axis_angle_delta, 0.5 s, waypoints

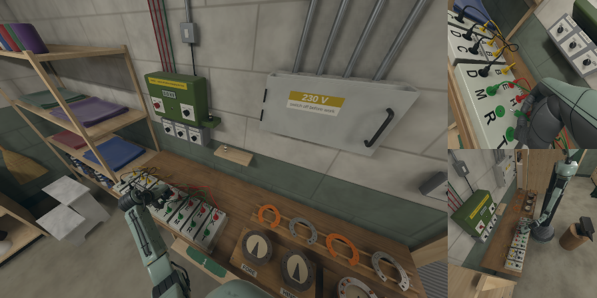R 576 -339 100, -17 -14 -98, 42 -90 5, 0, tips 22 42 129, 24 68 131, 8 53 85, -13 49 75. Base. Head -62 38. Camera 70 -76 839, 37 -70 -62, -88 -47 0

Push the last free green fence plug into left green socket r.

position: 1.0 0.1 6.5; rotation: -0.67 0.50 0.56 21.9; thumb: 0.1 1.0 -0.4; index: 0.2 -1.0 -0.6; middle: 0.0 0.0 0.0; ring: 0.0 0.0 0.0
base: 0.0 0.0 0.0
